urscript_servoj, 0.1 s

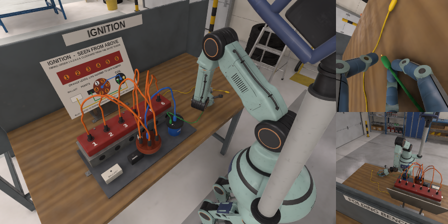R joints 17 44 124 -114 58 -3, 372 -330 857, 14 -86 -48, -8 48 -88, 18, tips 0 -34 147, 7 3 147, -8 5 147. Torso joints 275. Base. Camera 32 579 1621, 43 -58 -69, -80 -60 1
servoj([0.2900, 0.7749, 2.1695, -1.9973, 1.0040, -0.0538])
rq_move(223)
set_thumb([0.000, -0.034, 0.147])
set_index([0.007, 0.003, 0.147])
set_middle([-0.008, 0.005, 0.147])
set_torso([0.275])
set_base([0.000, 0.000, 0.0000])

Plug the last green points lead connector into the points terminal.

servoj([0.2899, 0.7749, 2.1692, -1.9967, 1.0036, -0.0550])
rq_move(229)
set_thumb([0.000, -0.030, 0.149])
set_index([0.006, 0.004, 0.147])
set_middle([-0.007, 0.004, 0.146])
